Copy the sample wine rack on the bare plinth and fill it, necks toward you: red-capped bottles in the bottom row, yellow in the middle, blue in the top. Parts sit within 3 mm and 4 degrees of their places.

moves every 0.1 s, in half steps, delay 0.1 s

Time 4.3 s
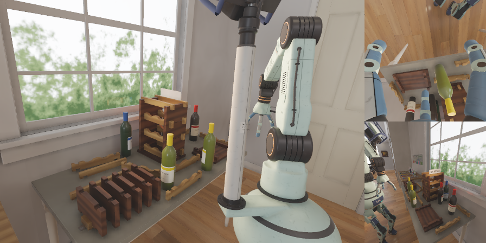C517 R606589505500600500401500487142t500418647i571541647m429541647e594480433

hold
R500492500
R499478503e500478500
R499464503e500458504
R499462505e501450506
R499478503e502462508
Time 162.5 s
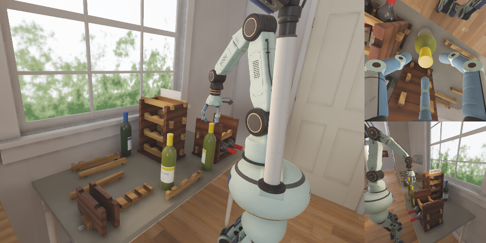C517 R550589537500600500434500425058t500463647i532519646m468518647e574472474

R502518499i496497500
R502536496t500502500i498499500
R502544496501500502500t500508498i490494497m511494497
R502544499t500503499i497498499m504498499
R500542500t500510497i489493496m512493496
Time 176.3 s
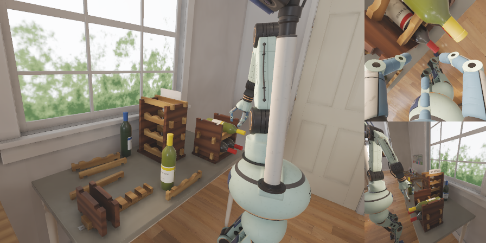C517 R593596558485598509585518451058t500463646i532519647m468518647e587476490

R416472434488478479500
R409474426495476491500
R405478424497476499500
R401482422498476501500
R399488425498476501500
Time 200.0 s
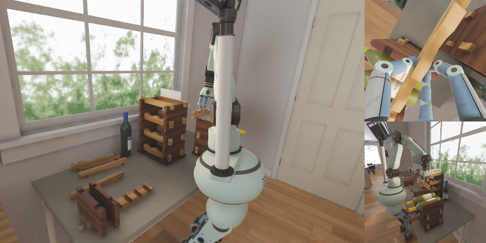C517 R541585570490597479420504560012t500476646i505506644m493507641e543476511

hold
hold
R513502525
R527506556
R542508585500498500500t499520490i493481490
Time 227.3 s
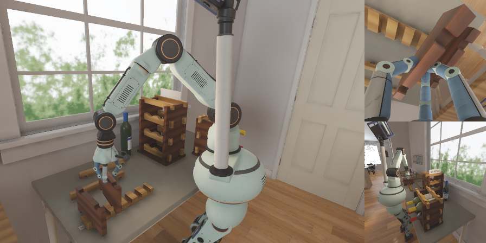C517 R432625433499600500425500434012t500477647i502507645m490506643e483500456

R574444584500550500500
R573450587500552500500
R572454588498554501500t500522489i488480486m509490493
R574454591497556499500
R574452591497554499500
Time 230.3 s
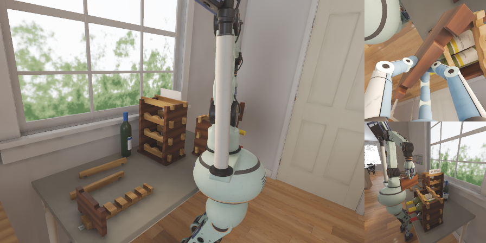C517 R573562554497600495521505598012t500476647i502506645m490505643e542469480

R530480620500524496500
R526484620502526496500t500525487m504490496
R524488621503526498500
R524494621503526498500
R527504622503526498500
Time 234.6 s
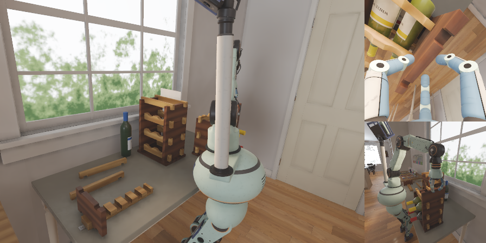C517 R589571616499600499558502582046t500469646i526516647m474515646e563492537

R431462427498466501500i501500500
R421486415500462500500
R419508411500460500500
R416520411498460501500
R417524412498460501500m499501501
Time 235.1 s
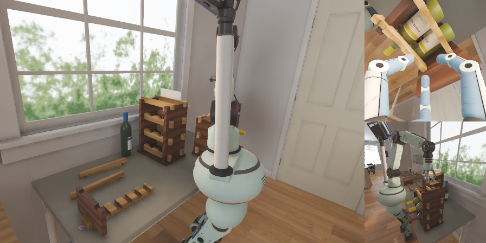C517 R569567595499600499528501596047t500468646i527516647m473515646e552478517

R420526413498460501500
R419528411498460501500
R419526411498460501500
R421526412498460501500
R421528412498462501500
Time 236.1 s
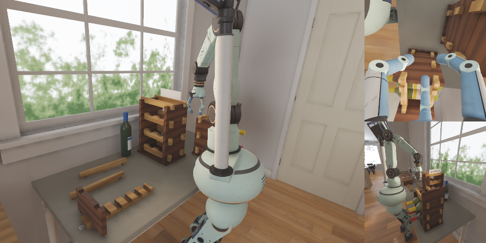C517 R525582546502600499454502589048t500468646i527516647m472516647e542469479

R424528408499460503500
R424528408498460501500
R424528408497462502500
R424528408498462504500
R424528408498460504500
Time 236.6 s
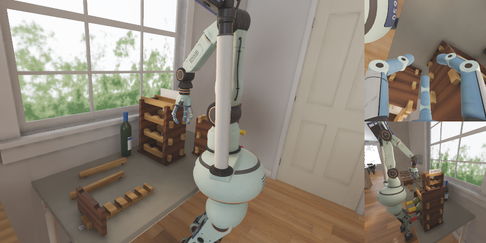C517 R505590520502600499424502565048t500468646i527516647m472516647e547469474

R423528407497460502500
R423528407497460502500
R423528407497460502500
R422528409497462502500
R422528409497462502500
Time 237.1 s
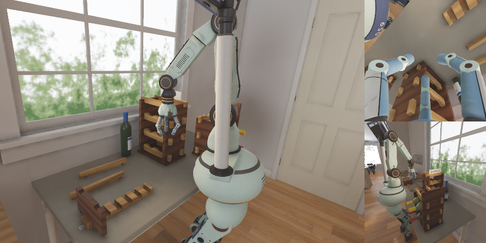C517 R484598494503600500405503531048t500468646i527516647m472516647e540469481

R422530409497460502500
R421530408497460502500
R419530409498460501500
R420530410498462501500
R418530410497462502500
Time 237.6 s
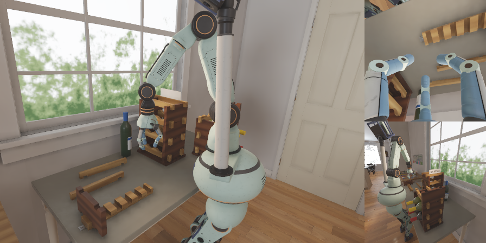C517 R463605470503600501400503494048t500468646i527516647m472516647e518475478

R416530408494460501500
R418532410491460501500
R416532411486460497500
R415532413477460493500
R415532413472462489500
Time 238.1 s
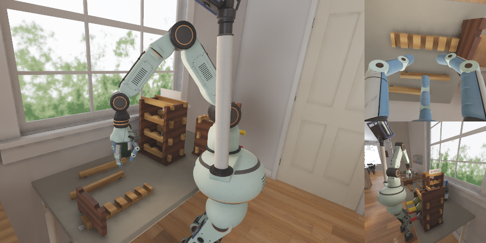C517 R441613444506600495410503457048t500468646i527516647m472516647e496486468

R415532413470462485500
R417534412471462483500
R419538416473464482500
R432540429476472484500
R457544456484486489500
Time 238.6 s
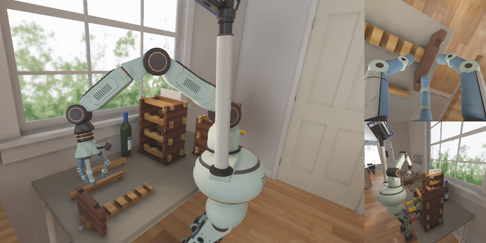C517 R420622421528593476431502427048t500468646i527516647m472516647e473512459

R479538480491496494500
R491520494
hold
R498500501498500501500
hold
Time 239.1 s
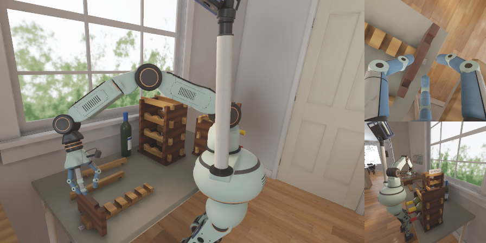C517 R416628416533590473434501425048t500468646i527516647m472516647e466526456

R500500500
R500510500
R500530500
R499546503
R499550503499502503500
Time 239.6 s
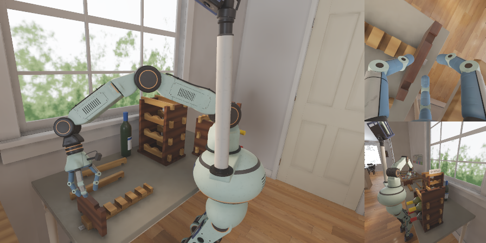C517 R416632416533590472435500424048t500468646i527516647m472516647e465528456

R500546500t500505500i496497500m505497500
R502540499500500500500
R500528500t500505500i496497500
R498514501t500504499i495497498m506496498
Rt500501500i499499500m501499500
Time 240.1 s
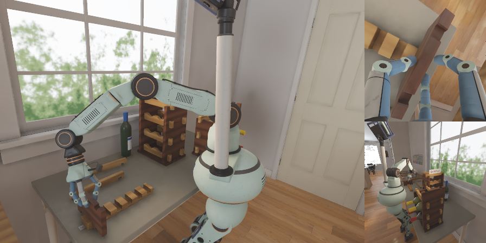C517 R416643417532590472434500425038t500474646i523513647m477514647e463535455

hold
Rt500504501i497499501m503498501
Ri496498500m504498500
Rt500505500i496498500m505497500
Rt500501500i496497500m505497500
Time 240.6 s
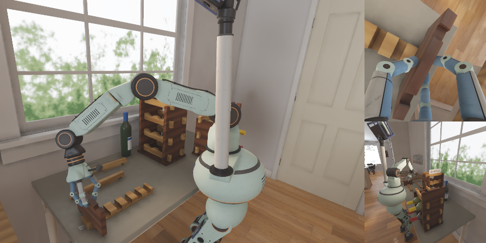C517 R416643417532590472434500425030t500477647i520512647m481511647e463535455

Ri496497500m501499500
Ri495497499m500500499
Rt500501499i495497499
Ri495497499
Ri496497500
Ri496496500
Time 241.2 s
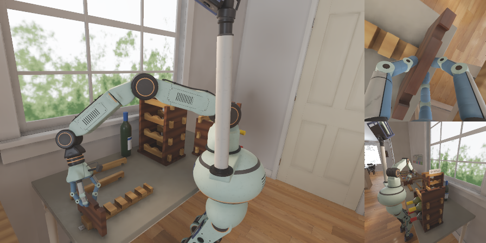C517 R416643417532590472434500425025t500476647i514509647m482511646e463535455

Ri495496499
Ri494496499
Ri494495499
hold
Ri498497498m500499500
Rt500510496i490492493m509495496
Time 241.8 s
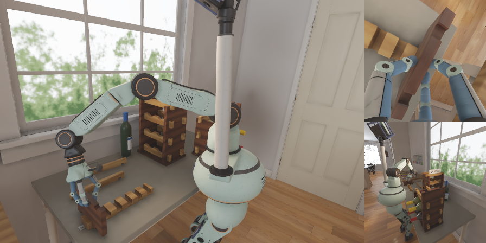C517 R416643417532590472434500425023t500475647i509508648m482511646e463535455

Rt500517493i482487487m518490491
Rt500522490i476484481m522487486
Rt500521490i481483484m514489490
Rt500522489i483483485m512490491
Rt500522490i484483486m511490492
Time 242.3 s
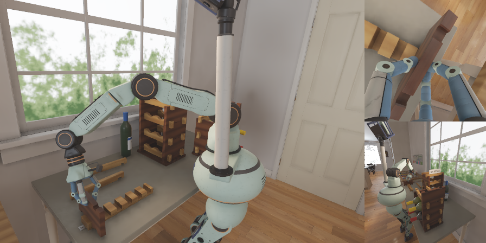C517 R416643417532590472434500425012t500477647i503507645m491507643e463535455

Rt500521490
hold
R500486500i485482486m511489492
R500456500
R511430510i486481486
R534414533501498502500
R556414555502496503500
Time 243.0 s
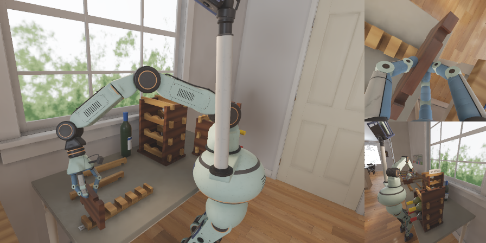C517 R418632418532591472434500425012t500477647i502507645m491506643e465528456

R572422569502494503500i487480486m510489492
R579436576501494502500
R582442579501494502500
R584448580503494501500
R586448581504492502500t500522489i489479487m510489493
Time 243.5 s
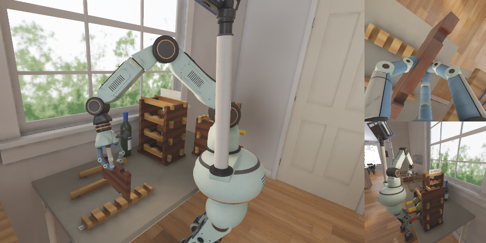C517 R438614438529592474438497422012t500476647i502506645m491506643e481500467

R585450579504492502500
R584450580503494501500
R585450582503494501500t500523489m509490494
R586450584503494501500
R585452582503494501500
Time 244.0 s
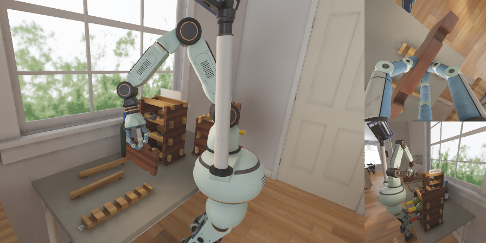C517 R462600460527594477442497418012t500476647i502506645m491506643e503481478

R584450580502492499500i490479487m508490494
R584450580502492499500
R585450582502494499500
R587450583503494498500t500524488i491478487m507490494
R585450582503494498500
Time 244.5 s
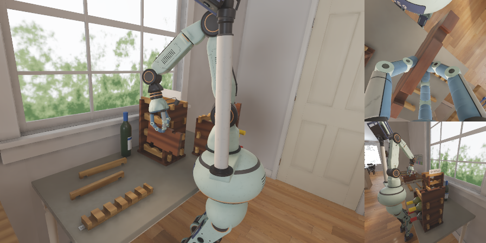C517 R485587483526594479447496415012t500476647i503506645m491505643e529471482

R584450580503496498500
R584450580
R583450583504500495500
R581454584503502493500
R581458589503506493500
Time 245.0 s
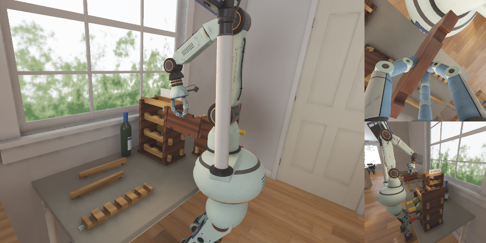C517 R508574505527595481448498414012t500476647i503506645m491505643e550469475

R580468594502512492500m506490495
R578478598503516489500
R576484603503516489500
R576486603501514490500
R576488603501510490500
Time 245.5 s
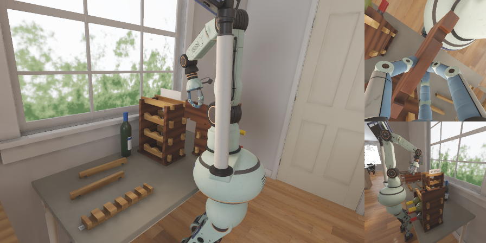C517 R529567531530593478438501422012t500476647i503506645m490505644e545469474

R574490607499502491500i492479488m505489495
R569494610497496495500
R558500612498494497500
R544508611498496497500
R528516593
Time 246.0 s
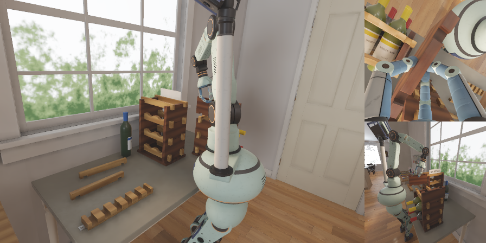C517 R547566560533591475437501422012t500476647i503506645m490505644e539471496

R515522556501498497500
R506518525
R501508506
R501502502t500525487m504489495
hold
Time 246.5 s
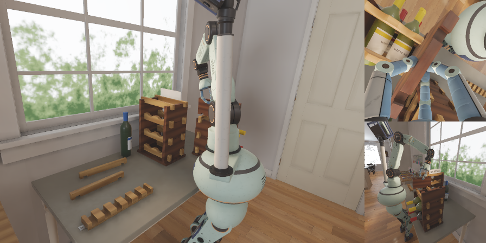C517 R550570571534590474438502422012t500476647i503506645m490505644e538476509

hold
hold
hold
R497502499501496502500
R497506499500494504500
R499510498499494505500
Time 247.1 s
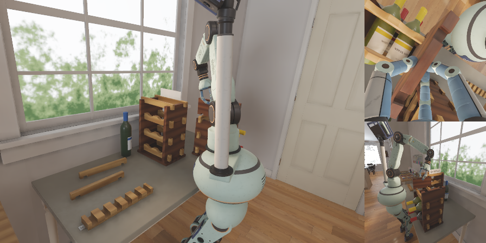C517 R550570571534591476439501421012t500476647i503506645m490505643e538476509

R499510498i493479489m503488496
R500510500
R500510500
R500510500
R500508500
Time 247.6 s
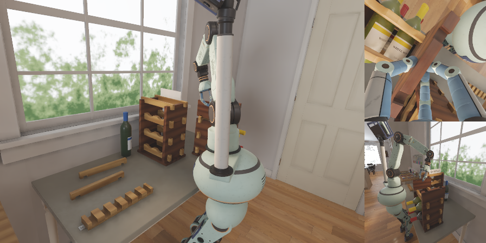C517 R550574571533591476441500419012t500476647i502506645m490505644e538476510

R500510500
R499510498
R498510501
R498510501
R498508501
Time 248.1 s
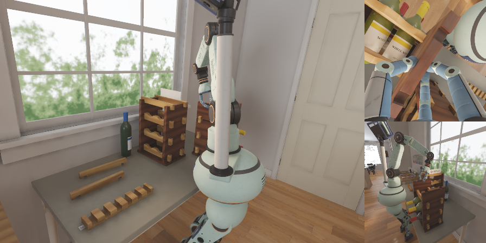C517 R550577571533591476441500419012t500476647i502506645m490505644e538477511

hold
hold
R500498500
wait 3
R500500500t500520491i492487493m503491497
Rt500507498i498495498m501497499
Rt500499500i501500500m499500500
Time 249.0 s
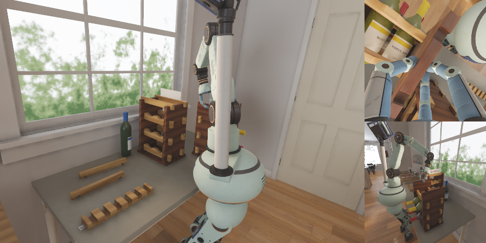C517 R550577571533591476441500419012t500476647i502506645m490505644e538477512

R498500501t500497500i503501500m497501500
Rt500496499i505502499m495502500
Rt500493499i520508500m489506501
Ri522508501m490506502
Rt500501500i515505502m493505502
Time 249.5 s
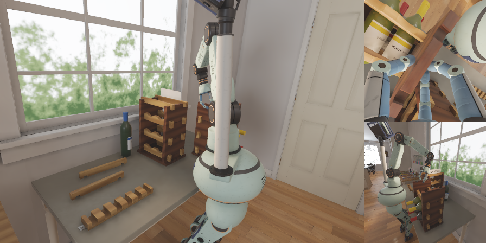C517 R550577571533591476441500419025t500470647i509509645m484508644e538477512

R500496500t500498500i511505501m491506501
R498474501500506500500t500496500i509505501m490507501
R498448504501516502500i507504500
R493440511502536503500t500497500i504502500
R486444520504556502500
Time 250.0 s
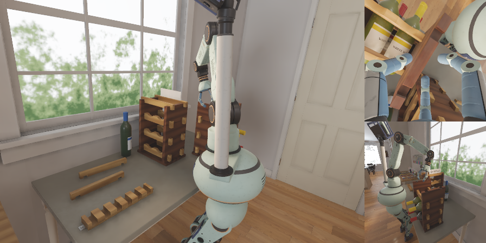C517 R549571571531592474436500423055t500464647i530518647m470517647e538476510

R480456529504566502500
R474470534505568504500m499500500
R469482537507568503500
R469490537505570501500
R467498538505570501500
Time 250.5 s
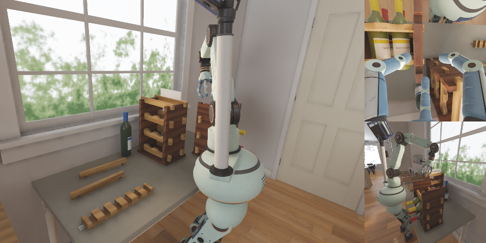C517 R543560579510594467404500472058t500463647i532519647m468518647e540478516

R465504540507568500500
R465508540507568500500
R466508537507568500500
R466512537508568498500
R466512537507568496500
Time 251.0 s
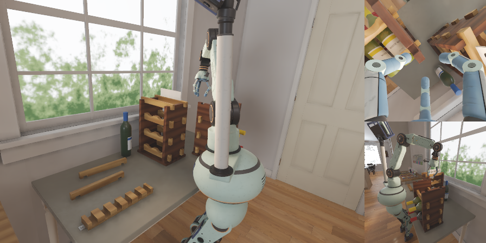C517 R532561590489596473407500537058t500463647i532519647m468518647e541482522

R465514535505568497500
R465516535505568497500
R465518535506568494500
R464518533506568494500
R464518533504570495500
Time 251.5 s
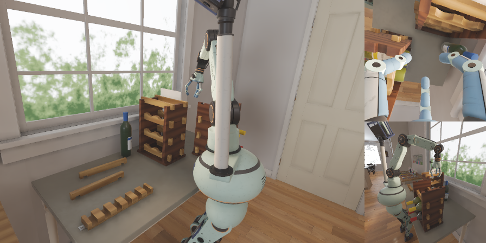C517 R522565600481597488449501586058t500463647i532519647m468518647e540483524

R465516535503568493500
R465516535502568492500
R462518534501570495500
R461520533500568496500
R461518533499568494500
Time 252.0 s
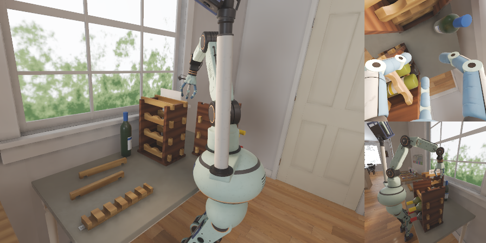C517 R512571610484599502513500599058t500463647i532519647m468518647e535485527

R460518534499570494500
R459518532499570494500
R458520528497568495500
R457520526495568496500
R455518527495570496500
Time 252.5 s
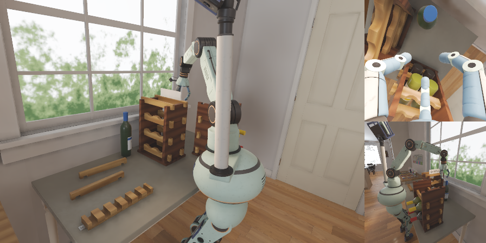C517 R502576619493600506571500571058t500463647i532519647m468518647e528492534

R453518523495568496500
R452520517495568499500
R453520514495568499500
R452522513495566499500
R453528512496558500500
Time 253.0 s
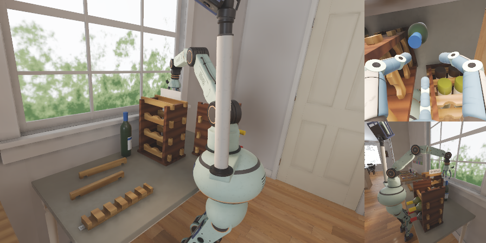C517 R489581625500600502599500512058t500463647i532519647m468518647e520505543

R461536509497540502500
R474540507498522501500
R488526503
hold
hold
